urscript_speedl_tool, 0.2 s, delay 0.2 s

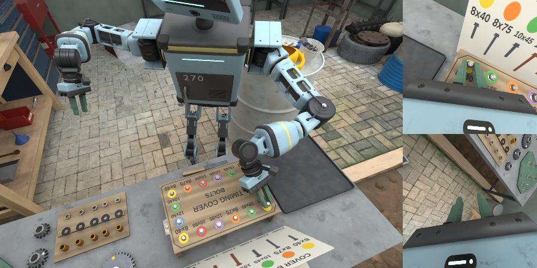R -523 571 615, -5 90 -42, -28 -42 -86, 33. L 214 699 267, 40 71 -58, -82 0 -57, 15. Base. Camera 838, -2 77 64, 100 2 0

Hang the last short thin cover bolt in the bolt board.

speedl(in_tool([0.000, 0.000, 0.000, 0.00, 0.00, 0.00]), a=5) # right
rq_move(179) # right
speedl(in_tool([0.002, 0.001, 0.002, 0.00, 0.00, 0.00]), a=5) # left
rq_move(255) # left
set_base([0.000, 0.000, 0.00])
